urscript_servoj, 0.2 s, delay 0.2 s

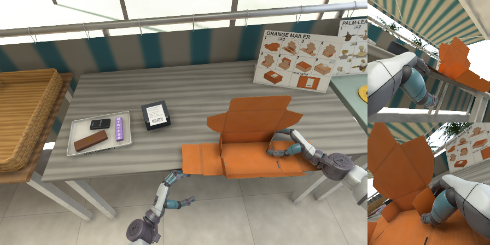R joints 24 39 -31 99 125 -13 -27, 642 -102 806, 19 91 -37, 96 -10 26, 56, tips 23 20 153, 30 96 155, 6 96 155. L joints 1 25 4 87 143 -53 -68, 502 273 740, 31 -92 -25, -83 -13 -55, 81, tips 21 -7 153, 30 -109 154, 6 -107 155. Torso joints 504. Base. Camera 167 278 1590, 63 -1 -78, -7 -100 -4
servoj([0.4107, 0.6772, -0.5366, 1.7247, 2.1734, -0.2188, -0.4720]) # right
rq_move(136) # right
set_thumb([0.023, 0.020, 0.153]) # right
set_index([0.030, 0.096, 0.155]) # right
set_middle([0.006, 0.096, 0.155]) # right
servoj([0.0172, 0.4404, 0.0678, 1.5265, 2.4922, -0.9214, -1.1814]) # left
rq_move(82) # left
set_thumb([0.021, -0.007, 0.153]) # left
set_index([0.030, -0.109, 0.154]) # left
set_middle([0.006, -0.107, 0.155]) # left
set_torso([0.504])
set_base([0.000, 0.000, 0.0000])

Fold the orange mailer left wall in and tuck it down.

servoj([0.3971, 0.6550, -0.5142, 1.7106, 2.1646, -0.2386, -0.5117]) # right
rq_move(114) # right
set_thumb([0.004, 0.009, 0.151]) # right
set_index([0.030, 0.095, 0.155]) # right
set_middle([0.006, 0.096, 0.154]) # right
servoj([-0.0266, 0.4770, 0.0877, 1.7134, 2.4512, -0.8224, -1.1137]) # left
rq_move(80) # left
set_middle([0.006, -0.110, 0.154]) # left
